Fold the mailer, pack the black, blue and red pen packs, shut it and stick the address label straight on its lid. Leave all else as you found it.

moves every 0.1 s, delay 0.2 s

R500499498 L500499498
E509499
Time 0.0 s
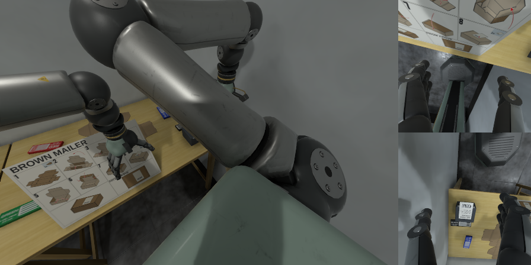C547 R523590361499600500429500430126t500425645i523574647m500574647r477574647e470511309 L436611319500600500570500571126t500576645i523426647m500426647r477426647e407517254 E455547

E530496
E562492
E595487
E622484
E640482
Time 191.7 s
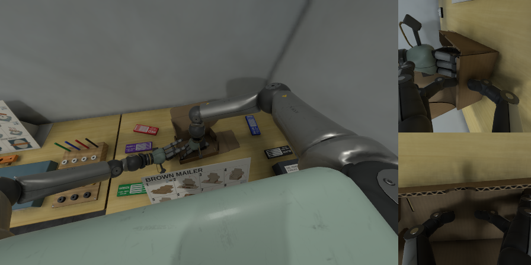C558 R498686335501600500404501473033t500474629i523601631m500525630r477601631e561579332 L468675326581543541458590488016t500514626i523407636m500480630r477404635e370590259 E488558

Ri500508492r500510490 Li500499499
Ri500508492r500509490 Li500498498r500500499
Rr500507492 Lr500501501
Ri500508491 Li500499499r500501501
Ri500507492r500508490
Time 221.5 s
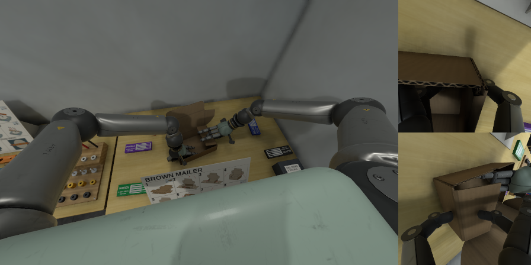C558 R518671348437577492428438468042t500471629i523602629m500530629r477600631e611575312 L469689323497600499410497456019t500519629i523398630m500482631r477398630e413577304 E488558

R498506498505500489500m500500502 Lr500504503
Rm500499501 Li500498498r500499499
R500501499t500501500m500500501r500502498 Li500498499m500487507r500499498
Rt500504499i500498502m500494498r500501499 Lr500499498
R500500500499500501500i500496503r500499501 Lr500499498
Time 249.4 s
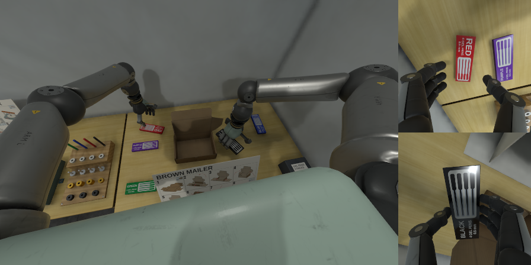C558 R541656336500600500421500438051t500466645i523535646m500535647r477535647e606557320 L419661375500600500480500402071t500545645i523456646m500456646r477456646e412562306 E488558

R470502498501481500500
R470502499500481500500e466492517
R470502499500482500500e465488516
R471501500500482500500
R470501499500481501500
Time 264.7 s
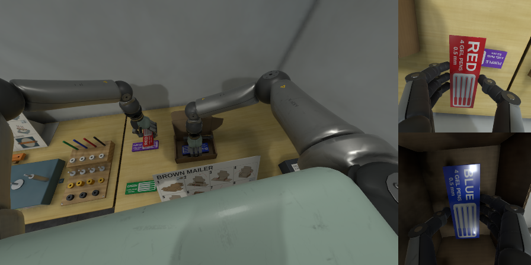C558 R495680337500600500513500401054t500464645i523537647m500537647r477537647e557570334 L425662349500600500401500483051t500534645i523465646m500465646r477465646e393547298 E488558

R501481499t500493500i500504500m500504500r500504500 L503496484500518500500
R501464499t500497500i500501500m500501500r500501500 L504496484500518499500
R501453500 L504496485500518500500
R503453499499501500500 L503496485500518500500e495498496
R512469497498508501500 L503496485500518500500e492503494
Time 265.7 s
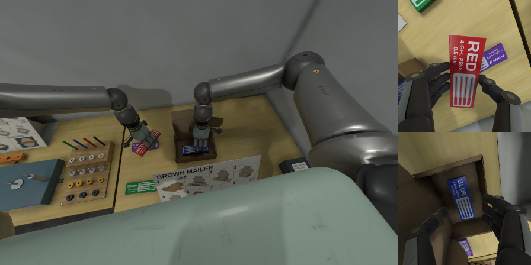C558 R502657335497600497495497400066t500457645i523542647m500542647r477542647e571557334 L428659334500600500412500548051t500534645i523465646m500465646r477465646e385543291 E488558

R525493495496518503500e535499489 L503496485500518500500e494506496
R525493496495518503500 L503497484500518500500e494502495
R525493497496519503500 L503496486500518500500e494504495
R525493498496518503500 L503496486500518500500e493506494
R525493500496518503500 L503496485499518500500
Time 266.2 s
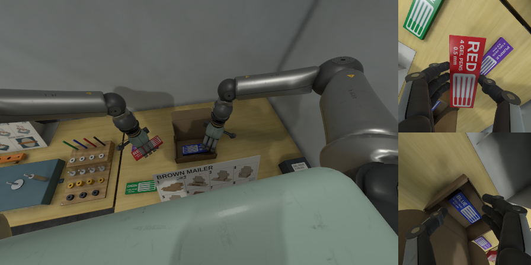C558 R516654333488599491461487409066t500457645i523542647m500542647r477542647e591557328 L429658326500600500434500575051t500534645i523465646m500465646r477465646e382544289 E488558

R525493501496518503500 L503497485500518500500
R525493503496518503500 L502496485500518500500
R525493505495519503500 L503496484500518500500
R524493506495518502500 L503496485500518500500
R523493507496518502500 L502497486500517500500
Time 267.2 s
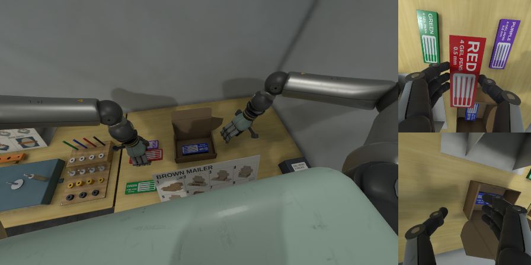C558 R542647338470595491415469458066t500457645i523542647m500542647r477542647e622556306 L432655314500600500486500599051t500534645i523465646m500465646r477465646e378542285 E488558

R522493508497517502500
R513496505498511501500
hold
hold
hold
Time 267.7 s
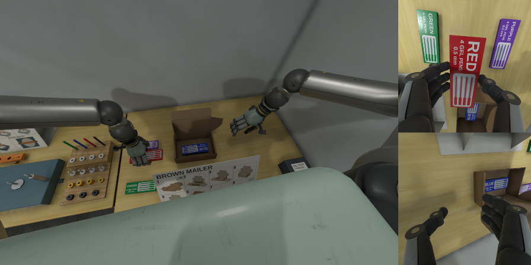C558 R553644343463593495408463488066t500457645i523542647m500542647r477542647e629554296 L432655314500600500486500599051t500534645i523465646m500465646r477465646e377543285 E488558

hold
L521500494
L543501490e529504527
L553502488e537506532
L553502490e539508530
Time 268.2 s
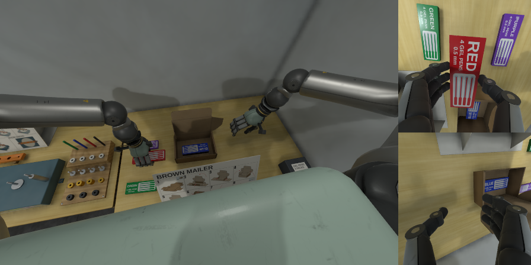C558 R554644343463593495408463488066t500457645i523542647m500542647r477542647e629554297 L438656312500600500486500599051t500534645i523465646m500465646r477465646e380543287 E488558

L552503494e541509528
L549503501e543509525
L548503510e545509523
Re499499501 L545503521500500499500e544506519
L539504530
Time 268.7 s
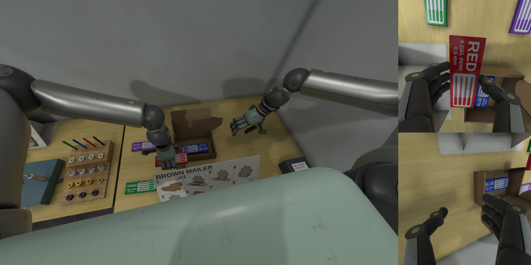C558 R553644343463593495408463488066t500457645i523542647m500542647r477542647e629554296 L466657311500600500486500599051t500534645i523465646m500465646r477465646e402547303 E488558

L535503535
L532502538
L529508537
L522522528
L512535515
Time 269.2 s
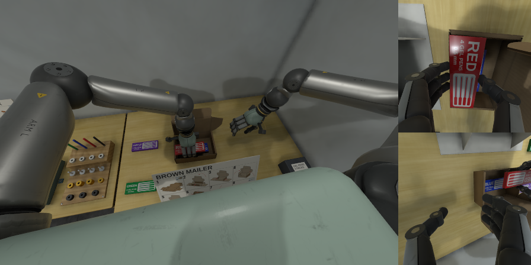C558 R553644343463593495408463488066t500457645i523542647m500542647r477542647e628554296 L487660329500600499486501599051t500534645i523465646m500465646r477465646e424551310 E488558

L504537506
L500530501t500491499i500505500r500505500
L499516498t500492499i500504500m500504500r500504500
L499504498t500495499i500503500m500503500r500503500
Lt500498500i500501500m500501500r500501500
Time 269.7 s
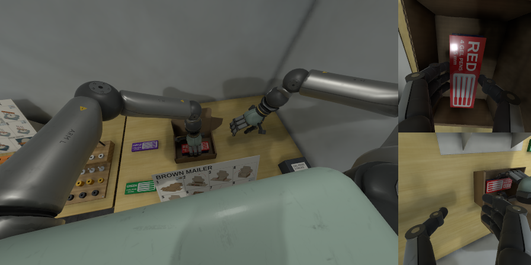C558 R553644343463593495408463488066t500457645i523542647m500542647r477542647e628554296 L492677336500600499486501599051t500534645i523465646m500465646r477465646e436562311 E488558

Lt500500499i500500499m500500499r500500499
Lt500501500i500499500m500499500r500499500
Lt500499500
Lt500499500
Lt500502500i500498500m500498500r500498500
Lt500503500i500497500m500497500r500497500
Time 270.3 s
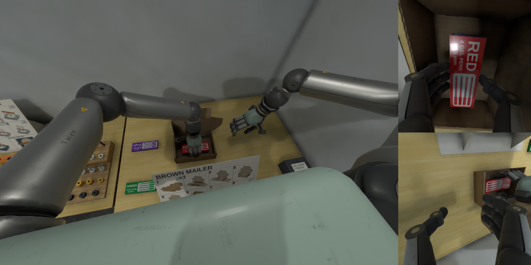C558 R553644343463593495408463488066t500457645i523542647m500542647r477542647e628554296 L492677336500600500486500599054t500536645i523464646m500464646r477464646e436563311 E488558

Lt500504500
Li500499500m500499500r500499500
L499499499
Lt500504500i500498500m500498500r500498500
Lt500503500
Lm500498500r500498500
L499496499
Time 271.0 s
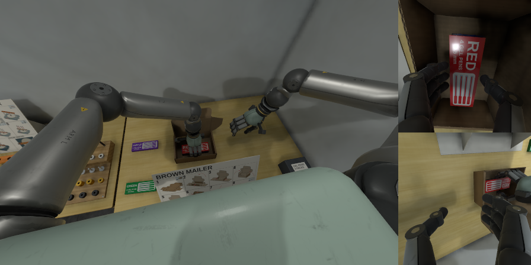C558 R553644343463593495408463488066t500457645i523542647m500542647r477542647e628554296 L492677336500600500486500599060t500540645i523461646m500461646r477461646e436563311 E488558

L499481499e499486502
L499464497e495476503
L500455492e493471503
L501454486
L502454480
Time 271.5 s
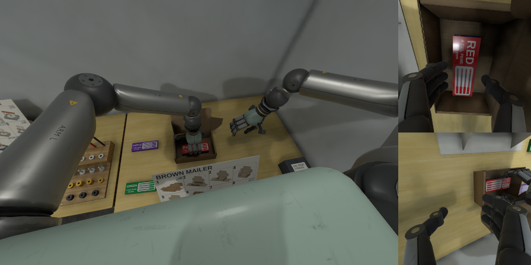C558 R553644343463593495408463488066t500457645i523542647m500542647r477542647e628554296 L492667335500600500486500599065t500542645i523460646m500460646r477460646e434558311 E488558

L502457478
L500474486
L500491494
hold
hold
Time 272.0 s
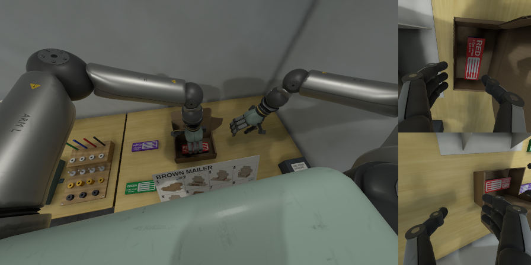C558 R553644343463593495408463488066t500457645i523542647m500542647r477542647e628554297 L493648327501600500486500599065t500542645i523460646m500460646r477460646e428544311 E488558

hold
hold
Lt500502501i500496501m500498501r500496501
Lt500510503i500483501m500490502r500483501
Lt500522503i500460496m500479502r500460496
Lt500526501i500451487m500473500r500451487
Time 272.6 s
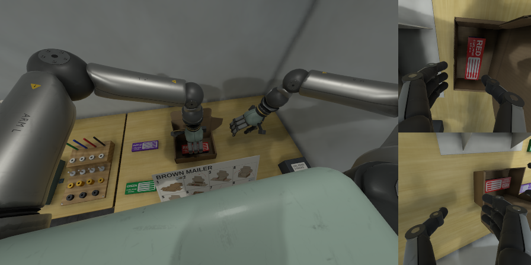C558 R553644343463593495408463488066t500457645i523542647m500542647r477542647e628554296 L493648327500600500486500599066t500543645i523459647m500459647r477459647e428544311 E488558

Lt500522498i500461485m500477498r500462485
hold
Lt500510497i500491494r500490494
Lt500506498i500493495r500495497
L499499499i500494496r500495496
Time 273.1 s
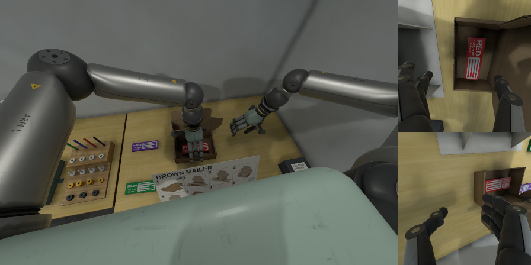C558 R553644343463593495408463488066t500457645i523542647m500542647r477542647e628554296 L493648327500600500486500599124t500570647i523405635m500428647r477406635e428544311 E488558

Rt500498500i500503500m500501500r500503500 Lt500501500
Rt500490503i500514500m500509502r500519501 Lr500497498
Rt500482503i500539496m500521502r500536497 Li500499499
Rt500473501i500553485m500527500r500552485 Lr500496496
Rt500476498i500539486m500523498r500536487
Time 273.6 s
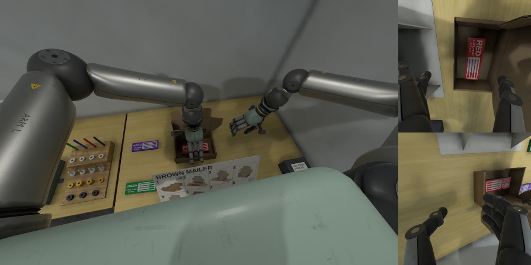C558 R553644343463593495408463488071t500455646i523546647m500544648r477547648e628554296 L493648327500600500486500599126t500576645i523398630m500427647r477401633e428544311 E488558

Ri500523487r500521488
Rt500491497i500511492r500509493
Rt500496498r500507494
hold
R499498501500501500500t500501500m500498500 L499496499499496500500t500498500i500499499m500501500
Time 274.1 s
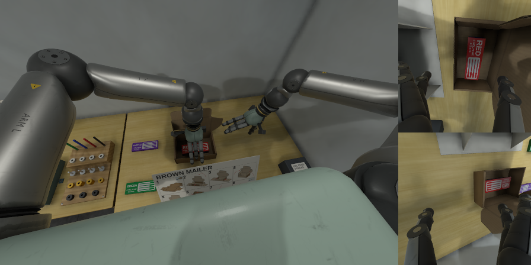C558 R553644343463593495408463488126t500428646i523599633m500573647r477596635e628554296 L493648327500600500486500599126t500576645i523399630m500427647r477398629e428544311 E488558

R498496504498502500500t500504502i500499500m500493502r500500499 L499491500497489499500t500496501m500506502r500501501
R497495507497503499500t500501500i500500499m500499499r500501499 L499487501496484498500t500499500m500501500r500500501
R497496508497504499500t500503500i500501499m500498499 L498487501495483498500t500497499m500503499e494495499
R497496507497503499500t500503499m500498499 L498487501495483498500t500497499m500502499e496493499
R498496507497503499500t500503499m500496499 L498486501496483499500t500496499m500503499e494496499
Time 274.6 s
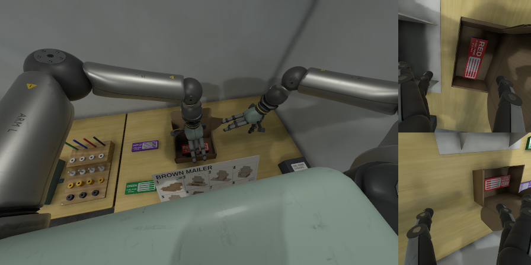C558 R553643344463593494408462490125t500427646i523601630m500570648r477601630e627554299 L493645328502600497476503597126t500573646i523399631m500429648r477397629e426544311 E488558

R498496507497504499500t500503499m500496499 L499486500496483499500t500496500m500504500r500499499e493500499
R498495507497504499500t500503500m500496500 L499486500495483498500t500496500m500504500e494495498
R497494507497503499500t500504500m500495500 L498486501495483498500t500496500m500505500e494493498
R497496507497503499500m500495500 L498487501495484498500m500504500e493496498
R497496507497504500500t500504500m500495500 L498487501495484498500t500495500m500504500e491500498
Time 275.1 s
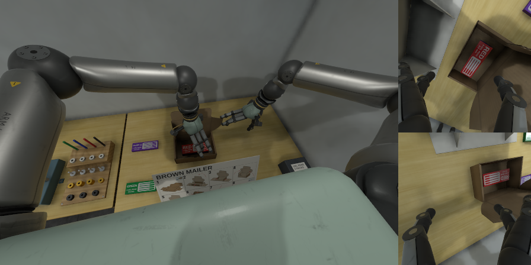C558 R552641349464593490407464500115t500432645i523603629m500565646r477603629e624554303 L493637328508599489443514581115t500567645i523399631m500435647r477399631e423541310 E488558

R498496507497504499500m500495500 L498487501496483498500t500497500m500504500e493500498
R498496507497503499500t500505500m500495500 L499486500496483498500t500495500m500504500e493498498
R497496507497503499500t500506500m500495500 L499486500495483498500t500498500m500504500e493499498
R497497506496504499500m500495500 L498487500495483498500t500495500m500504500e490500497
R496496507497504499500t500507499m500495500 L497487501496483498500t500493500m500504500
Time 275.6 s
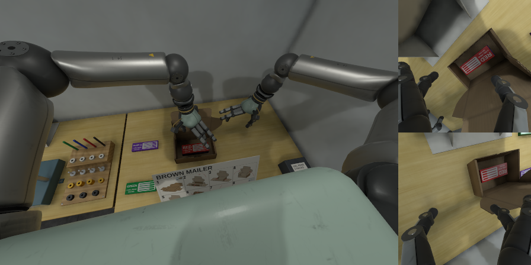C558 R551640354464592487407465508102t500438645i523603629m500557647r477603629e620553307 L492631329516597484422522558103t500562645i523399631m500441647r477399631e418540308 E488558

R496497506497503499500t500509499m500495500 L498487500496484498500t500490500m500504500
R496497506497503499500t500499500 L498486500495483498500m500504500
R496498505497503499500t500501501i500497503m500491501r500497503 L498487500495483498500t500492500m500505500e491497496
R496498505497503500500t500499500i500500501m500497500r500499500 L498488501495483498500m500505500
R496499505497504499500t500504500m500495500 L499487501495483498500t500494498m500505500
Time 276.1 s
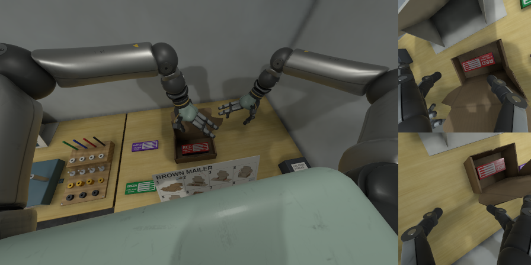C558 R550638358465592483407467517086t500446645i523603629m500550646r477603629e616553312 L492623330525595482409529528088t500553645i523399631m500447647r477399631e411540306 E488558

R495499505497504499500t500507500m500496498 L498487501496483498500t500495498m500505500
R494500504497503499500t500510498m500495496 L498489501496483498500t500493494m500505500
R494500504497503499500t500511494m500496495 L498489502495483498500m500505498
R494500504497504499500t500501500m500495499e489497511 L498490502495484498500t500496494m500505496
R495500504497504499500m500500499e488494508 L498490503496484498500t500496494m500505493
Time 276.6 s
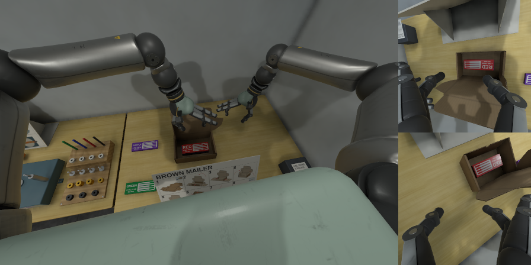C558 R547638361464591480408469525074t500451645i523601630m500542645r477598633e611553316 L492616332534593484406534494072t500544643i523399631m500454647r477399631e405540304 E488558

R495500504497503499500t500499502m500497494r500505496e487496510 L498491503496483498500t500497494m500504493
R494501503497503500500t500505496e488497509 L497491502495483498500t500497496m500504493
R493502502497504499500t500509491m500497493 L497493503495483498500t500498497m500504493
R493501503497504499500t500511487m500496493 L497493504496483499500m500505493
R493502503497503499500t500511488m500496494 L498494504496483498500t500497495m500505495
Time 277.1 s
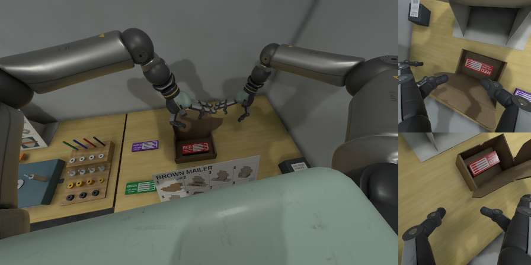C558 R545639364464590477410472532064t500454644i523601631m500536638r477600632e606552320 L491612334542590487414535462057t500537635i523399631m500463638r477399631e399543301 E488558

R493503502497503499500t500509492m500496496 L498494505495483498500t500499497m500505497
R493503501497504499500t500506496m500496499e488500507 L497495506495484498500t500496498m500504499
R493503502497504499500t500504499m500495500e487499508 L496496506496484498500t500496500m500504500
R492502502497503500500t500503500m500495500 L497498506496483498500t500495500m500505500
R492503502497503500500t500504501m500495500 L496499507495483498500t500493500m500505500
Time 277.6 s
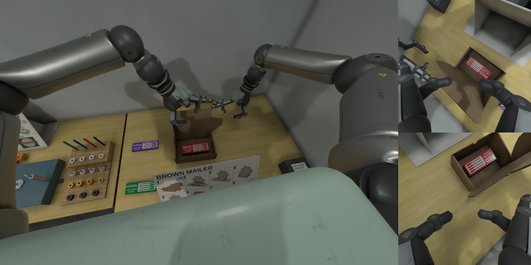C558 R541641366464589474412476540043t500470629i523601631m500530631r477602630e601552323 L490609337548588494432532434045t500533629i523399631m500470631r477399631e395546299 E488558

R491503501497503499500t500505501m500495500 L496499508495483498500t500493500m500505500
R492504501497504499500t500505501m500495500 L496500509496483498500t500495500m500505500
R492504502497504499500t500503500m500495500 L497501509496483498500t500494500m500505500
R492503501497503499500t500502500m500495500 L497502509496483498500t500498500m500505500
R492503501497503499500t500505500m500495500e485501507 L496503510496483498500t500495500m500505500e499504499
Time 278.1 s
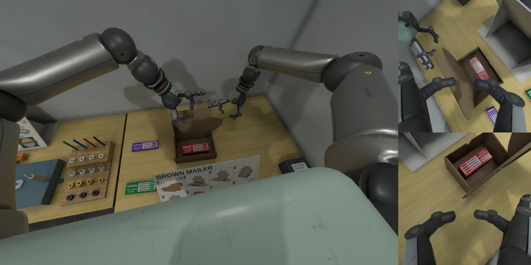C558 R537643367463588470414480547030t500476629i523601631m500523631r477602630e595554326 L489609342552586502458528413030t500525629i523399631m500477631r477399631e392550297 E488558

R493504501497504499500t500503500m500495500e486501507 L496503510496483499500m500505500
R492503501497504500500t500505500m500495500 L496503510496484499500t500494500m500505500
R492504501497504500500t500504500m500495500 L497503510495483498500t500492500m500505500
R492504501497503499500m500495500 L497503511495483498500t500496500m500505500
R492503502497503499500t500504500m500495500 L496503510496483498500t500497499m500505500
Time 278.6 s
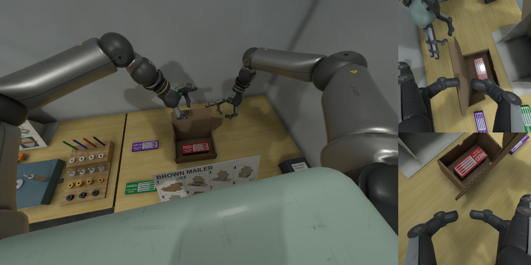C558 R533645369462587468418484554018t500480629i523601631m500516631r477602630e590555329 L487610349552585512489521403017t500520629i523399631m500485631r477399631e391553296 E488558

R494502501498503499500t500504499m500495500 L497502507497487498500t500496499m500505500
R497501499t500504499m500495500 Lm500505500
R499499498500500500500t500505499m500495500 Lt500496500m500505500
Rm500495500 Lt500496500m500504500
Rt500504500m500497500 Lt500495500
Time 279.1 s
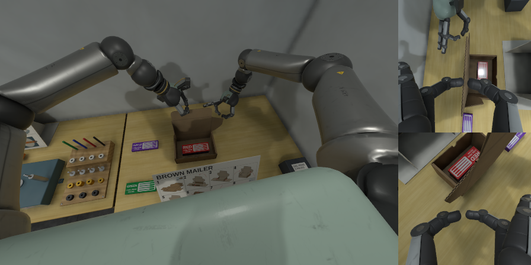C558 R530647370461586466420488559006t500485629i523601631m500509631r477602630e585556330 L486612354551584519514513402004t500513629i523399631m500492631r477399631e391556296 E488558

Rt500504500 L499499499t500495500
Rt500505500 Lt500500499
Rt500505500 L499499499t500498498i500500499m500505497r500500499
Rt500501499i500501499m500496498r500500499 L499499499i500502501m500505497r500502502
Rt500501498i500498501m500495497r500498502 Li500502502r500503502
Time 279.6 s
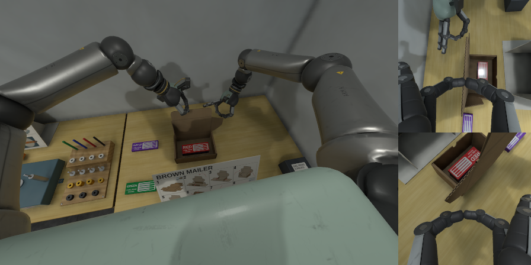C558 R530647370461585465420488559000t500490629i523601631m500505631r477602630e584556331 L486612354551584519514514402000t500509630i523399631m500494632r477399631e391556296 E488558

Ri500497503r500497503 Li500501501r500502501
Ri500497502r500498502 Lr500501501
Ri500499501r500498502 L499500499r500505503
Ri500499501 L500505500
Ri500497502 L500511501t500499499i500501500m500503498r500503502
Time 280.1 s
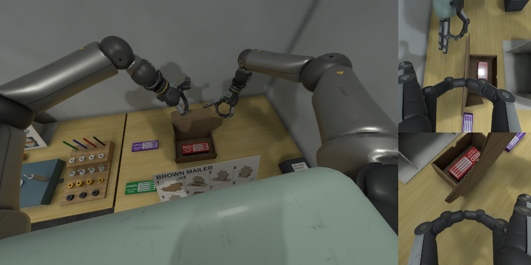C558 R530647370461585465420487559000t500491629i523597634m500505631r477598633e585556331 L486612354551584519514514402000t500509629i523403635m500495631r477403634e391556296 E488558

Ri500499501m500497498 L501513501r500502501
Rt500501499 L501512500
Ri500499501 L501509494i500504503
Ri500499500r500499500 L501506487
L501506483t500499499m500502499
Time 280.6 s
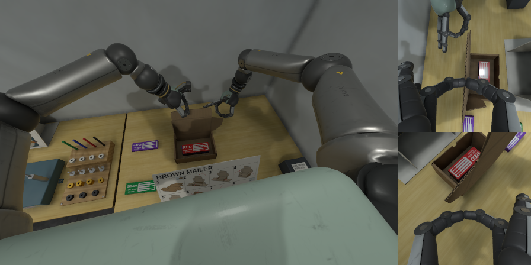C558 R530647370461585465420488559000t500490629i523596635m500504631r477596635e585556331 L486617355551584519514514402000t500510629i523405635m500496631r477409638e391559296 E488558

Ri500501499r500498501 L501508482e496502497
Rr500496503 L501510482m500501500e497504497
Rm500498498 L501513482e495508495
Rt500501499 L500519484t500499500
L499524486t500498500m500503502r500499500
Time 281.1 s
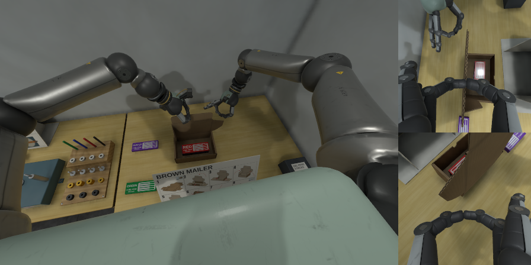C558 R530647371461585465420487559000t500490629i523592638m500504631r477594636e584557331 L487619348551584519514514402000t500510628i523409638m500497627r477409638e389560295 E488558

L498530490500500501500t500495498i500501501m500506501r500502501
L498530494504500501500t500493497i500504502m500507498r500505503
L498522496510500501500t500493497i500505503m500507497r500507504
L499517496516499502500i500505503r500506503
R500498497 L499514496519499503500i500506503r500506503
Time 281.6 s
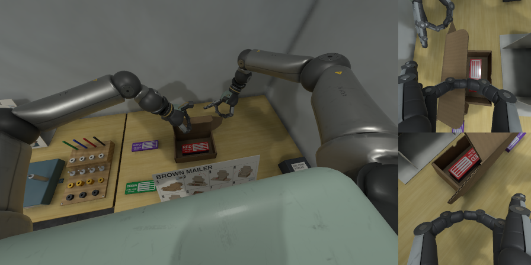C558 R530647371461585465420487559000t500490628i523592638m500505630r477591638e584557331 L488628342551584520513515402000t500511628i523409639m500498628r477410638e387566292 E488558

L500514497520500503500t500493497m500508497r500505503
L500514500520500502500i500504502r500504502e491519484
L500512501517500502500t500497499i500507503m500502500r500506503e491519484
L499502500505500501500t500499499i500502501m500501500r500501501e497506495
L499493499492500499500i500496498m500501500r500495498
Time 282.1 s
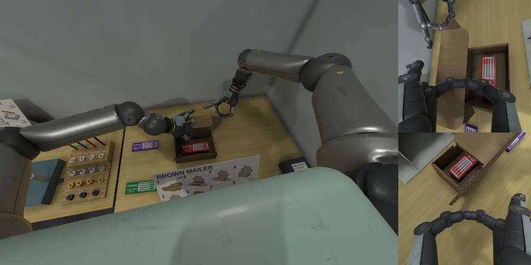C558 R530647371461585466420487559000t500490628i523592638m500505630r477591638e584556331 L488636342547576545512545412000t500510629i523418643m500497628r477419643e382576285 E488558

L499487500486500498500t500499499i500492496m500501500r500491496
L499486500485500498500i500492495r500492495
L499481500485500498500i500494496r500494496
L499475501485500498500i500495497r500496497
L499469501484500498500t500499499m500501500e508474514
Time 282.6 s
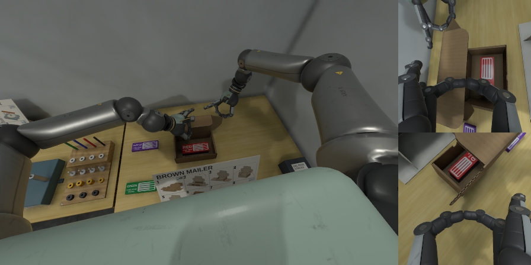C558 R530648370461585465420488559000t500490628i523592638m500505630r477591638e584557331 L488634342548578540513539409000t500511629i523415641m500497629r477414641e383573287 E488558

L498468504484500498500m500501500r500498499
L495485520487500496500
L491505533491501494500m500501499
L492510525495501495500
hold
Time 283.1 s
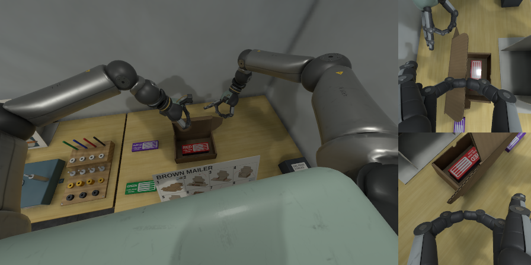C558 R530648370461585465420487559000t500490628i523592638m500505630r477591638e584557331 L487622346552584518514512402000t500511629i523410638m500496630r477409638e388562293 E488558

hold
hold
hold
hold
hold
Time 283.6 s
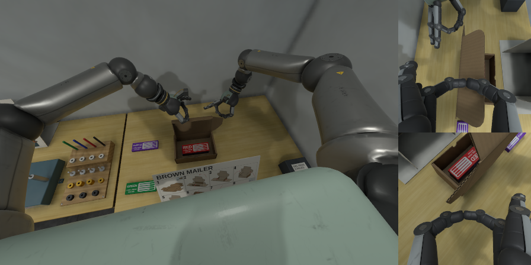C558 R530648370461585465420488559000t500490628i523592638m500505630r477591638e585556330 L485624352556582513514507401000t500511629i523410638m500496629r477409638e389564293 E488558

L500500500
Lt500498499
Rm500498499
L500499498
hold
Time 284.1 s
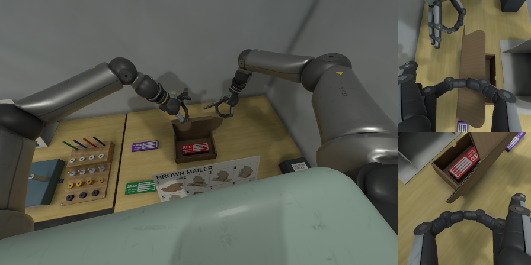C558 R530648370461585465420488559000t500490628i523592638m500505630r477591638e584557331 L485624352556582513514507401000t500511629i523410638m500496629r477409638e389564294 E488558

R499500499499500500500e491497502 L499507500
R499501499497500500500e484497505 L498521502499500500500
R499500500e484499506 L498525502498500499500
R499500500e490500504 L499518501
Rt500500499e494501503 L500511499
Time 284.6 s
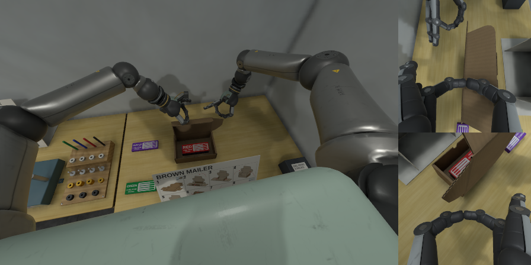C558 R530648371461584463420489559000t500490628i523592638m500505630r477591638e582556332 L485630353556582512514506401000t500511629i523410638m500496629r477409638e390566294 E488558

L500509497
R498498493499501500500 L500507498
R493499485499503500500 Lt500498499i500499499m500503499r500499500
R493499482498507502500t500501500 Lt500499500i500499500m500502500r500500501
R499499484497512505500 Lr500501500
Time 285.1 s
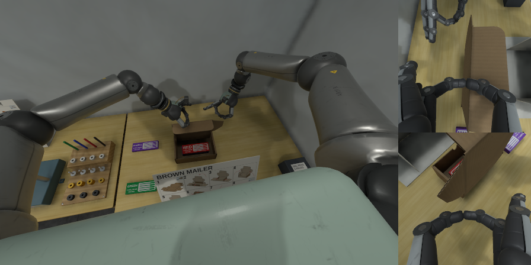C558 R529649369461584463421490560000t500489628i523592638m500504630r477591638e582556332 L485635354557582512514505401000t500510628i523410638m500496629r477409638e391570294 E488558

R504499486496515506500 Li500501500r500499499
R504499487496515507500 Lt500498499i500500499m500503498r500497498
R501499487496515507500 L499504499t500496498i500501501m500506496r500501501
R499498486496516507500t500502500 Li500506504m500506497r500506504
R498498486497516507500 Lt500500501i500507504m500501500r500504503
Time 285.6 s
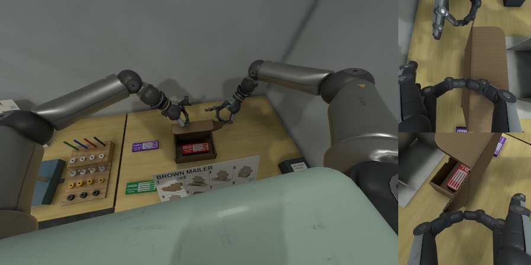C558 R529649362445578469438487578000t500490628i523592638m500504630r477591638e599562324 L485635354556582511514504401000t500510628i523409638m500496629r477406637e391570294 E488558

R497498485497516507500 Lt500500501i500503502r500501500
R495498485497516508500t500501499 Li500499499m500500501r500498498
R493499485497516508500 Lt500499500i500496498m500502499r500495496
R491499485498515509500 Lt500497499i500499499m500506497r500493495
R489499486498515509500 Lt500496498i500503502m500508495r500495497
